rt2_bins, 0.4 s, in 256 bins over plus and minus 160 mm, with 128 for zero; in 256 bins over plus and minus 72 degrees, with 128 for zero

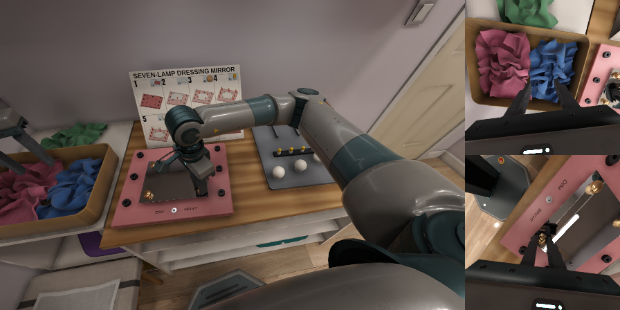R 447 -23 56, 0 0 -100, 92 39 0, 23. L 611 413 156, 0 0 -100, 12 -99 0, 60. Base. Head -19 49. Camera 129 -23 567, 62 -21 -76, -33 -95 0

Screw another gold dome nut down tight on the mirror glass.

0 128 128 128 128 128 128 179 128 128 128 128 128 128 136 128 128 128 128 128
